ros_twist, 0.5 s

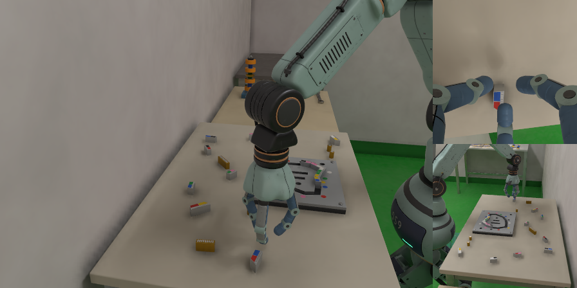R 447 180 60, -1 -2 -100, -58 82 -1, 29, tips 0 -23 146, 19 11 147, -19 11 147. Base. Camera 574 731 484, -5 -91 -40, -100 5 0

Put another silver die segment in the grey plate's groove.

twist: {linear: {x: 0.043, y: 0.058, z: -0.014}, angular: {x: 0.02, y: -0.01, z: -0.07}}
gripper: {position: 0.030}
thumb: {thumb_x: 0.000, thumb_y: 0.000, thumb_z: 0.000}
index: {index_x: 0.000, index_y: 0.000, index_z: 0.000}
middle: {middle_x: 0.000, middle_y: 0.000, middle_z: 0.000}
cmd_vel: {linear: {x: 0.000, y: 0.000}, angular: {z: 0.000}}
